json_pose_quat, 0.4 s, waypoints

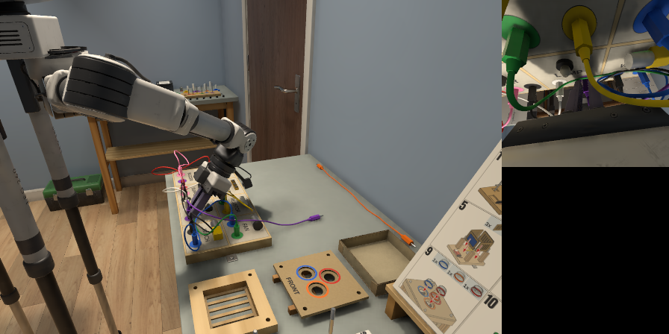R 494 -171 846, -62 -9 -78, 14 -99 0, 12. Base. Camera 455 -869 1285, 25 87 -43, 96 -28 -3
{"arm": {"position": [0.494, -0.171, 0.846], "rotation": [0.025, 0.941, 0.066, -0.331], "gripper": 0.012}, "base": [0.000, 0.000, 0.000]}

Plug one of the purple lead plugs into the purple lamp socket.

{"arm": {"position": [0.494, -0.171, 0.849], "rotation": [0.025, 0.941, 0.066, -0.332], "gripper": 0.000}}
